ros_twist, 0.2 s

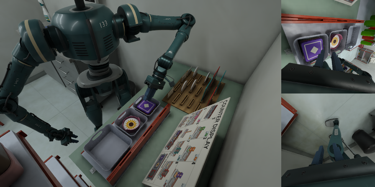R 114 -315 565, -7 41 -91, -100 2 8, 30. L 325 169 959, 19 -59 -79, 10 -78 61, 24. Base. Camera 765 -76 1509, -64 30 -71, 45 89 -3

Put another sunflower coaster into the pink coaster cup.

right_twist: {linear: {x: 0.000, y: 0.000, z: 0.000}, angular: {x: 0.00, y: 0.00, z: 0.00}}
right_gripper: {position: 0.030}
left_twist: {linear: {x: -0.032, y: 0.159, z: 0.002}, angular: {x: 0.29, y: -0.11, z: -0.64}}
left_gripper: {position: 0.024}
cmd_vel: {linear: {x: 0.000, y: 0.000}, angular: {z: 0.00}}
